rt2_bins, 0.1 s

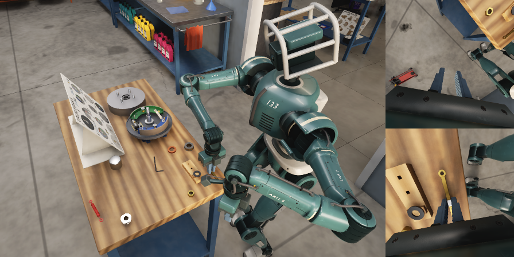R 332 33 14, -1 0 -100, -97 -25 1, 10. L 384 359 207, -1 -1 -100, -71 -71 1, 26. Base. Camera 614 754 947, -20 -72 -67, -97 26 1

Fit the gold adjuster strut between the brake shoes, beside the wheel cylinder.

0 130 126 138 128 128 128 255 128 128 128 128 128 128 194 128 128 128
